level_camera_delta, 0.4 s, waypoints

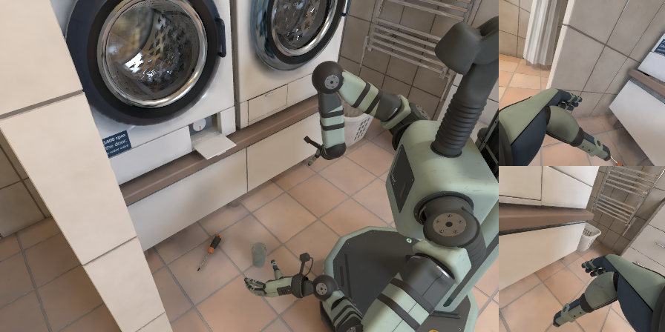R 254 870 1028, -38 88 29, 60 0 80, 81, tips 13 -10 103, 18 89 104, 3 90 105, -11 90 102. L 26 935 565, -51 34 79, 81 -12 57, 81, tips 13 10 103, 18 -89 104, 3 -89 105, -11 -90 102. Camera 1380, -1 67 75, 100 1 0

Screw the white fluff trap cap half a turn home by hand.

R500572500500500500500 L501571501500500500500
